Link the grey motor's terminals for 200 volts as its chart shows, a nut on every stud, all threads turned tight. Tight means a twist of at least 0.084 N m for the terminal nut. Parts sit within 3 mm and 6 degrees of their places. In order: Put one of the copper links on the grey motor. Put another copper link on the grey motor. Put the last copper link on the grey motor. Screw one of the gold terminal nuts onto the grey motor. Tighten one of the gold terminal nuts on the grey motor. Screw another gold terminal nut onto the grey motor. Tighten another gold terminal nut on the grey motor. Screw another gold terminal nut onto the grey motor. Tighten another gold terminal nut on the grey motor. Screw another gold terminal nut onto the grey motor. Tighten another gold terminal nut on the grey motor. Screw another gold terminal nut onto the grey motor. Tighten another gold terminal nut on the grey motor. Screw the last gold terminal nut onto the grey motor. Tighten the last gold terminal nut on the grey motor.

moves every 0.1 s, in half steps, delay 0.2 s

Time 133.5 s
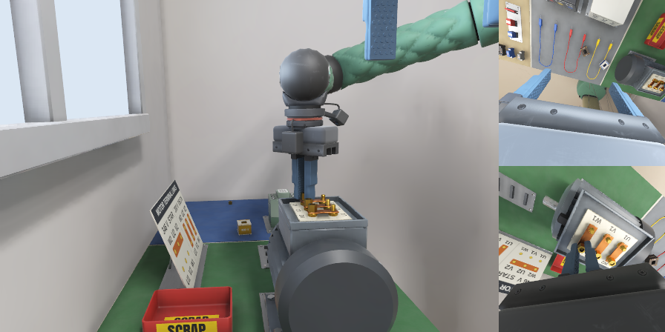C509 R523542412500600500570500429012e561478533 L524492305500600500490500599110e624451229

R504496502500592500500
R504496502500608500500
R504496502498614501500
R504496502498614501500
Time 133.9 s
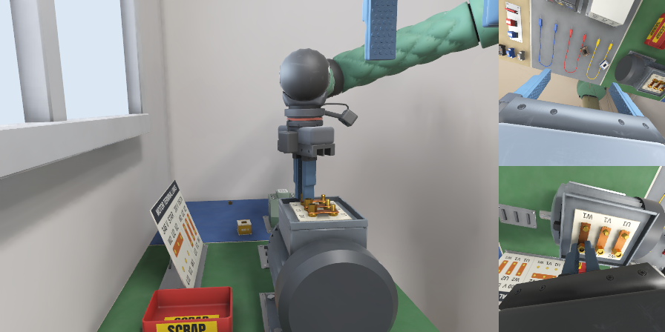C509 R523542412500600500534500406012e561481533 L524492305500600500490500599110e624451229

R504496502499612498500e505530486
R503496500499614498500
R503496500500612500500
R503496500498612501500
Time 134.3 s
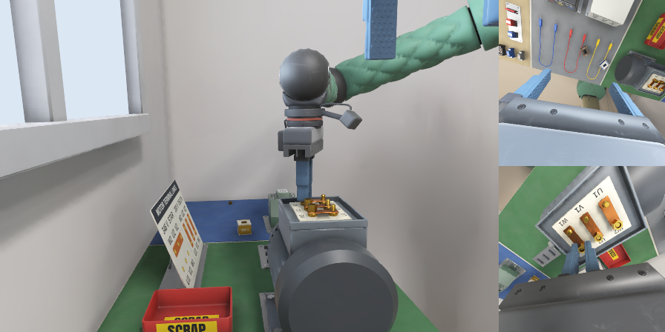C509 R523542412500600500453500412012e564487533 L524492305500600500490500599110e625451229

R503496500498612501500
R503496500499610498500
R503496500497612500500e508536484
R503496500498612501500
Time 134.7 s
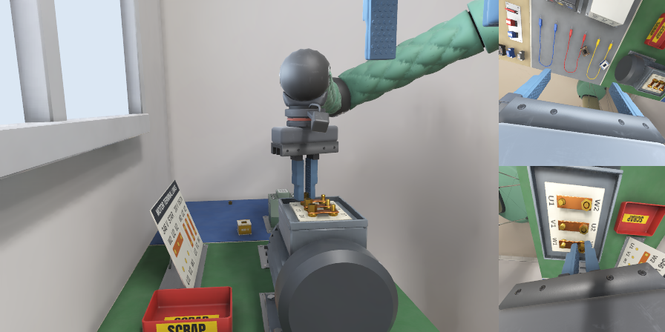C509 R523543412500600500403500475012e566494531 L524492305500600500490500599110e625451229

R503496500500618500500
R503496500498616501500
R503496500498618501500
R503496500497616500500
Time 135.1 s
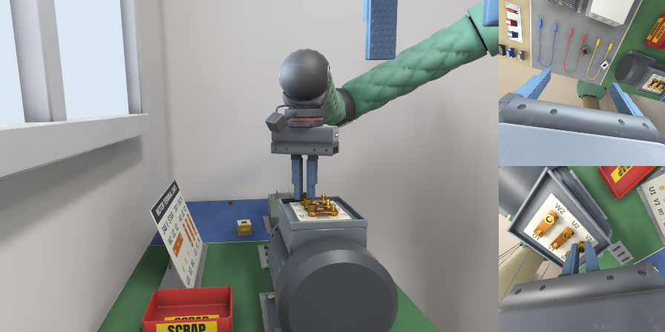C509 R523543412500600501418500557012e569502529 L524492305500600500490500599110e624451229

R503496500497618500500e515544474
R503496500498618501500
R503496500498620501500
R503496500498618501500
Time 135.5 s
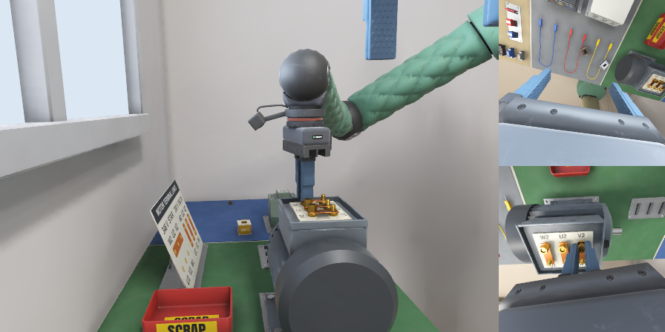C509 R523543412500600500489500599012e573512526 L524492305500600500490500599110e624451229

R503496500497616500500
R503496500497618500500e525552459
R503496500498618501500
R503496500500596500510
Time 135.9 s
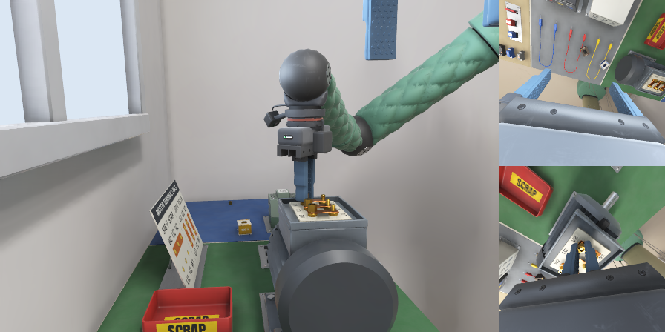C509 R523543412500600500570500572012e579523520 L524492305500600500490500599110e624451229

R503496500499552498508
hold
R502496503498502501500
R501498504498478501500
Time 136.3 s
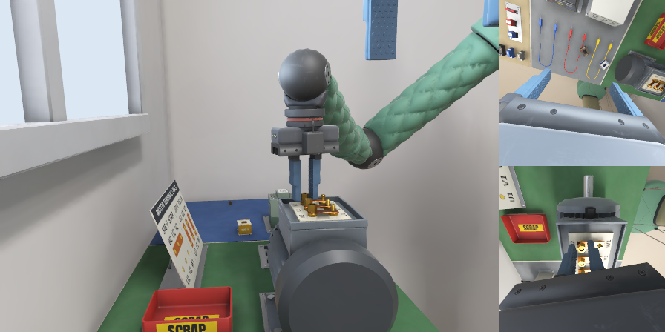C509 R523542412500600500597500525020e584532514 L524492305500600500490500599110e624451229

R501498502500432500500
R501496502500396500500e462444530
R501496502500384500500
R501496504500384500500
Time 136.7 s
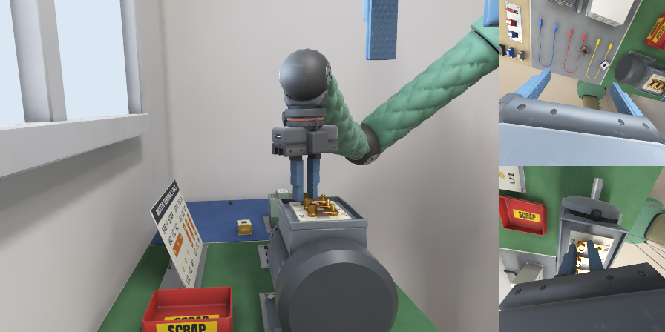C509 R523542412500600500584500555020e582529516 L524492305500600500490500599110e624451229

R502496503500382500500
R502496503500384500500
R504496502500386500500
R501496502500382500500e472450513
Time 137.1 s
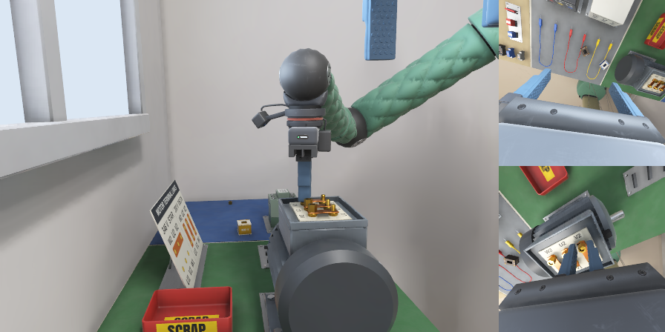C509 R523542412500600500512500599020e576517523 L524492305500600500490500599110e624451229

R501498502499384498500
R502498503499384498500
R504498502500384500500
R501496502500384500500
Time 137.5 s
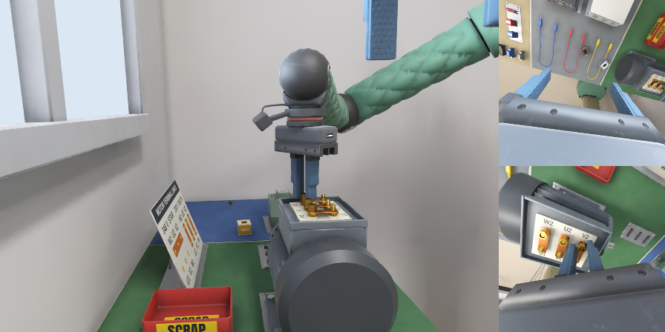C509 R523543412500600500432500573020e571506528 L524492305500600500490500599110e624451229

R501496502500388500500
R502496503500390500500e480458503
R502496503500390500500
R501496502500390500500
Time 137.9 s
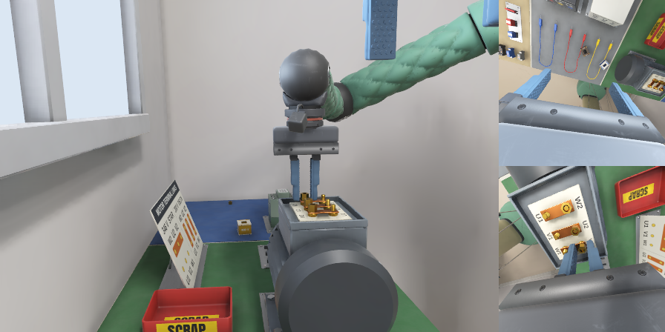C509 R523543412500600500400500496020e567498530 L524492305500600500490500599110e624451229

R503498500500388500500
R501496502500390500500
R502496503500388500500
R502496503500390500500
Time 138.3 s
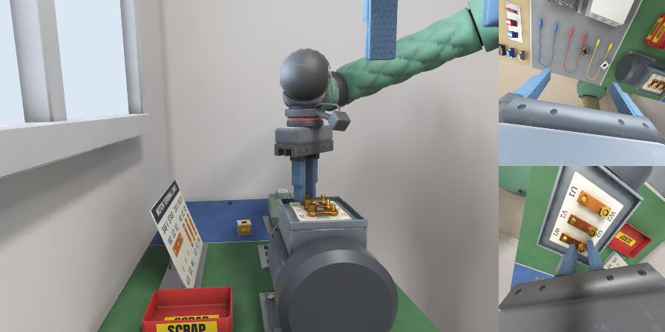C509 R523543412500600500436500423020e564490532 L524492305500600500490500599110e624451229

R502498503500392500500
R502496503500388500500
R504498502500388500500e486470495
R501496502500392500480
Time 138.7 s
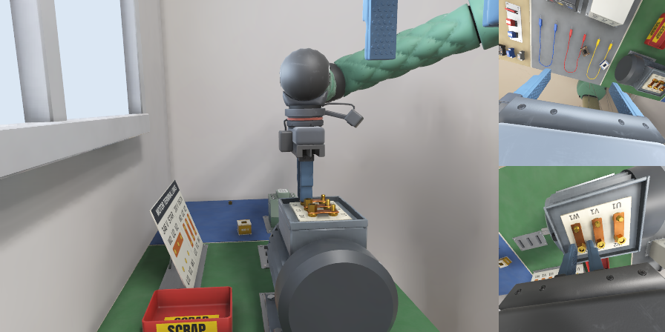C509 R523543412500600501513501401020e562484533 L524492305500600500490500599110e624451229

R501496502499424498500
R503498500499470498500
hold
hold
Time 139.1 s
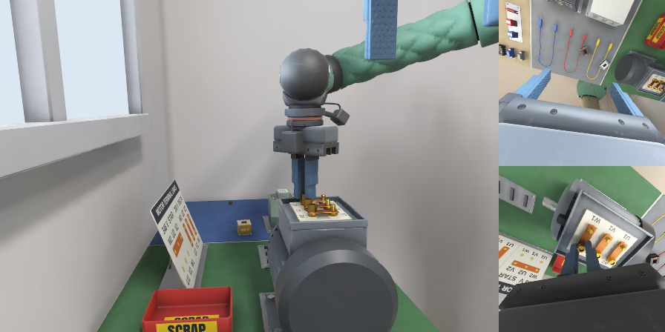C509 R523542412500600500570500428012e560478533 L524492305500600500490500599110e624451229

hold
R503498500498548501500
R503498500498594501500
R503498500500612500500
R503498500500612500500
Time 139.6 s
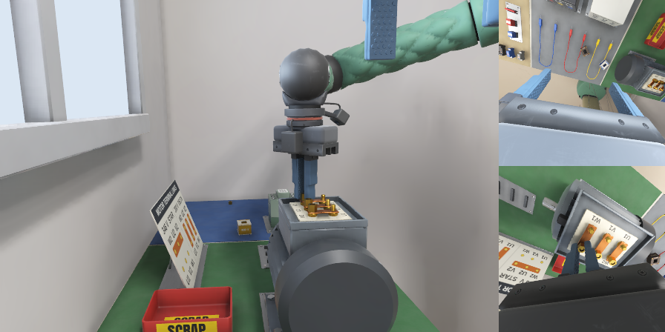C509 R523542412500600500561500421012e561479533 L524492305500600500490500599110e624451229

R503498500498612501500e505528489
R503498500498614501500
R503498500498612501500
R503498500497614500500
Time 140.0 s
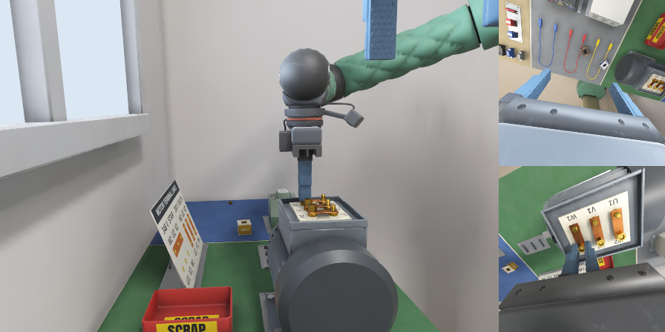C509 R523542412500600500482500402012e563485533 L524492305500600500490500599110e624451229

R503498500497614500500
R503498500500612500500
R503498500500614500500
R503498500497612500500e509536486
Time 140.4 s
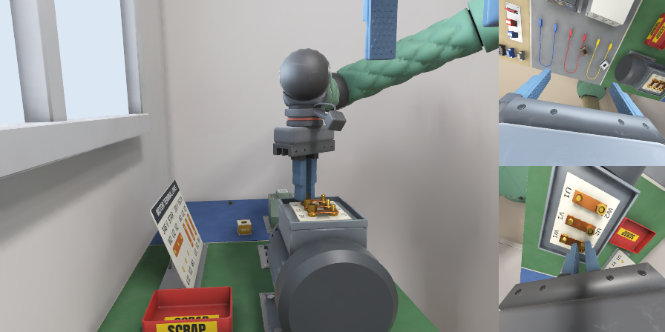C509 R523542412500600500416500446012e565492532 L524492305500600500490500599110e624451229

R503496500497612500500
R503496500498616501500
R503496500500616500500
R503496500498616501500
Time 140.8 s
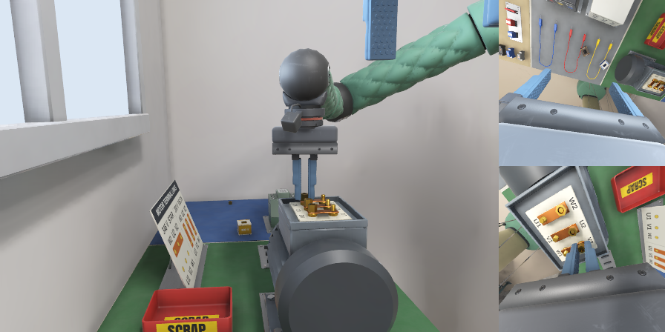C509 R523542412500600500404500528012e568499530 L524492305500600500490500599110e624451229

R503496500498618501500
R503496500497618500500e517546475
R503496500497618500500
R503496500498616501500
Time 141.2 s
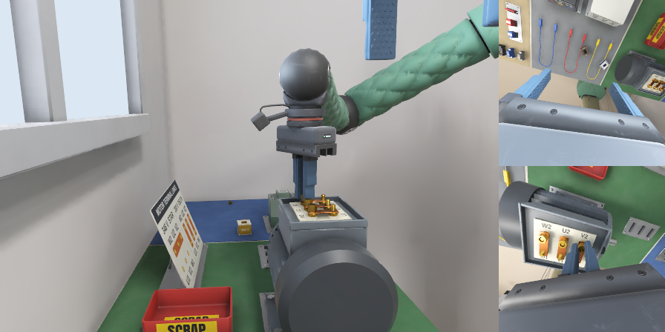C509 R523542412500600501458499591012e572509527 L524492305500600500490500599110e624451229

R503496500498616501500
R503496500498618501500
R503496500497620500500e525552459
R503496500497618500500
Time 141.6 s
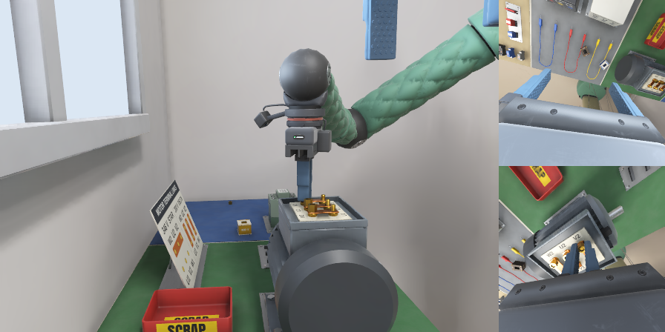C509 R523542412500600501542500591012e577519522 L524492305500600500490500599110e624451229

R503496500497594500510
R503496500498550501508
hold
hold
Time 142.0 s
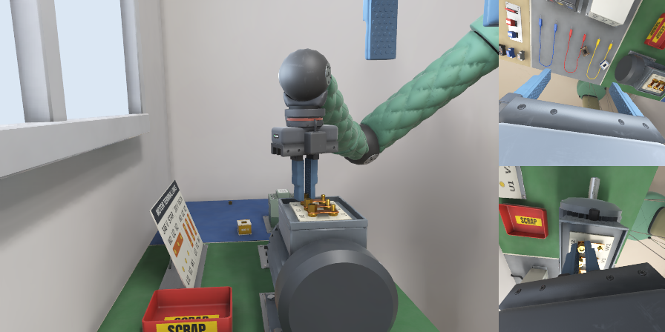C509 R523543412500600500595500532012e583530515 L524492305500600500490500599110e624451229

R502498503499480498500
R501498504499436498500
R500496503500400500500e464446529
R501496502500388500500
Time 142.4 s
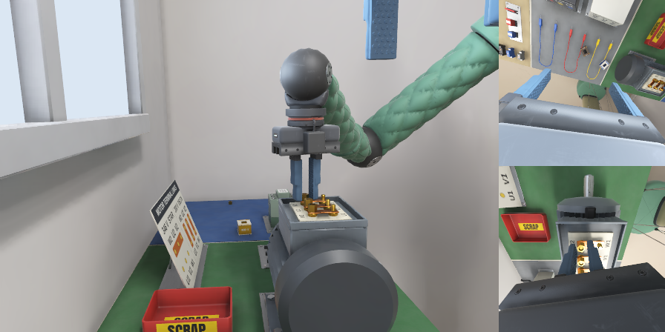C509 R523542412500600500595500530020e583531515 L524492305500600500490500599110e624451229

R502496503500388500500
R504498502500388500500
R504496502500388500500
R502496503500388500500
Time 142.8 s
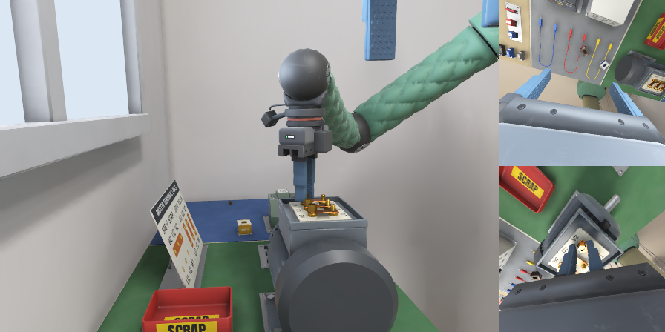C509 R523542412500600500547500588020e577519522 L524492305500600500490500599110e624451229

R501496502500386500500e472450513
R501498502499388498500
R502496503499388498500
R502498503500390500500
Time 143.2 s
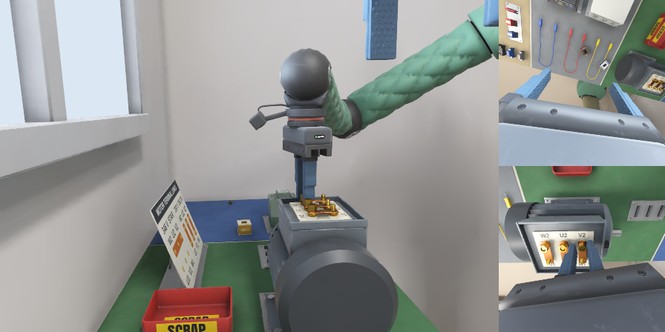C509 R523542412499600500465499594020e572509527 L524492305500600500490500599110e624451229

R501496502500388500500
R501496502500388500500
R502496503500390500500
R502498503500386500500e481460501
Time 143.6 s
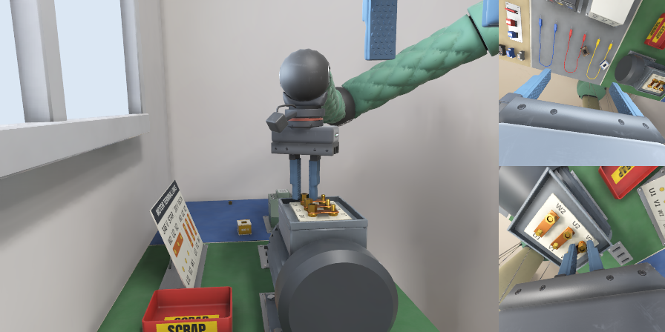C509 R523543412500600500407500536020e568500530 L524492305500600500490500599110e624451229

R504498502500390500500
R501496502500390500500
R501496502500388500500
R501496502500386500500
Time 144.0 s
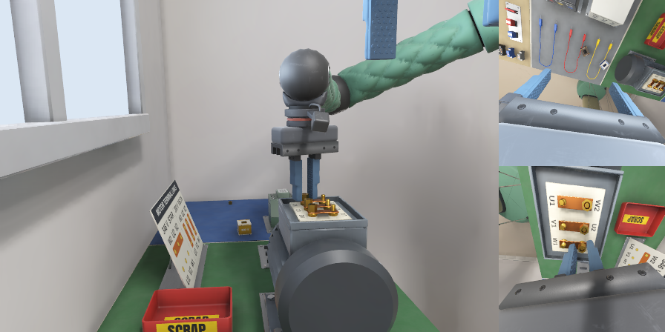C509 R523542412500600500411500455020e565492532 L524492305500600500490500599110e624451229

R502496503500408500480
R504498502498454501500
hold
R502498503500500500500
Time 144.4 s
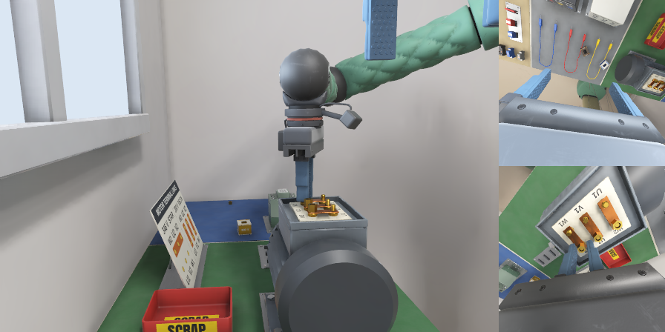C509 R523542412500600501468500405020e563486532 L524492305500600500490500599110e624451229

hold
hold
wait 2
R501498502500546500500
R501498502500594500500e503524488
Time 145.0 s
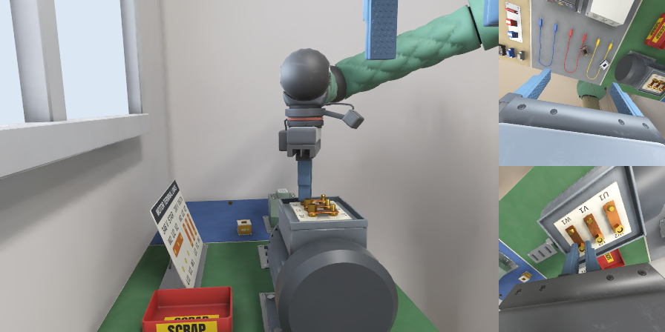C509 R523542412500600500473500404012e563486533 L524492305500600500490500599110e624451229

R501498502500614500500
R501498502500614500500
R501498502498614501500
R502496503498614501500
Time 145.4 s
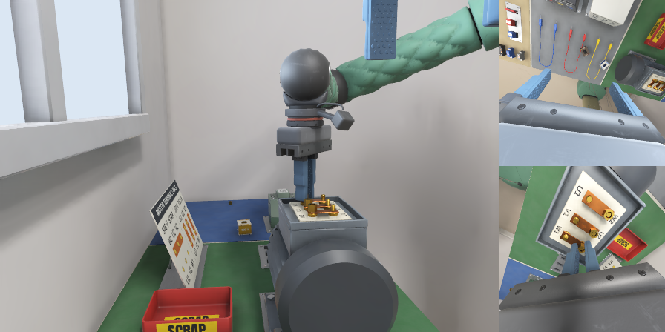C509 R523542412500600500427500432012e564489532 L524492305500600500490500599110e624451229

R502496503498612501500e508536484
R502496503499612498500
R504496502499614498500
R504496502498614501500
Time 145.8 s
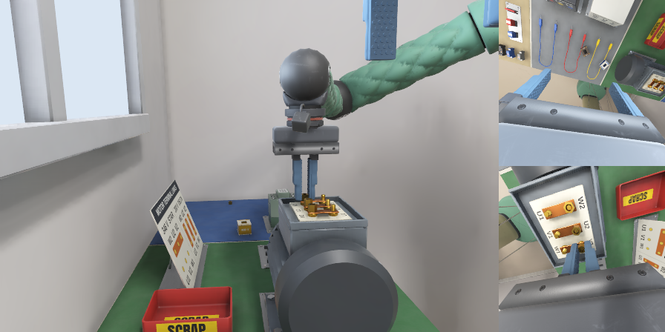C509 R523542412500600500400500510012e567497531 L524492305500600500490500599110e624451229

R504496502498612501500
R504496502500612500500e512540476
R504496502499612498500
R504496502499610498500e512536476
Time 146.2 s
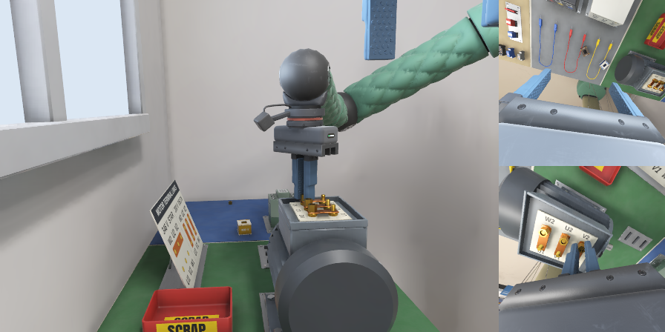C509 R523542412499600500442500582012e571507528 L524492305500600500490500599110e624451229

R504496502500594500500e496500491
R504496502500576500500e478464504
R504496502500566500500e483476500
R504496502499566498500
